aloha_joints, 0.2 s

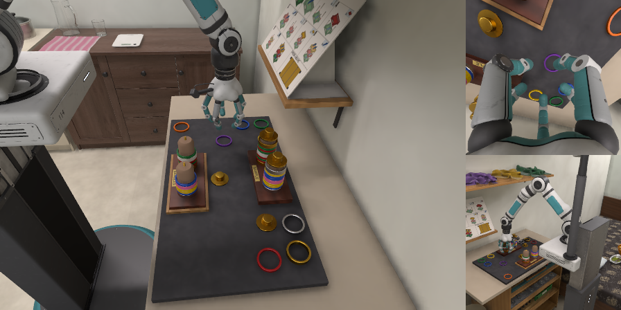R joints -18 38 109 -1 33 -41, 539 152 961, 0 -1 -100, 51 86 -1, 66, tips 0 -41 147, 39 -13 147, 24 33 147, -24 33 146, -39 -13 146. Torso joints 807. Base. Camera 473 -573 1464, 10 73 -67, 99 -11 3
[-0.309, 0.656, 1.905, -0.014, 0.579, -0.716, 0.42, 0.000, -0.041, 0.147, 0.039, -0.013, 0.147, 0.024, 0.033, 0.147, -0.024, 0.033, 0.146, -0.039, -0.013, 0.146, 0.807, 0.000, 0.000, 0.000]

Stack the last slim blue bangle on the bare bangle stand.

[-0.368, 0.765, 1.762, -0.007, 0.608, -0.689, 0.42, 0.000, -0.041, 0.147, 0.038, -0.013, 0.147, 0.024, 0.033, 0.147, -0.024, 0.032, 0.146, -0.039, -0.012, 0.146, 0.807, 0.000, 0.000, 0.000]
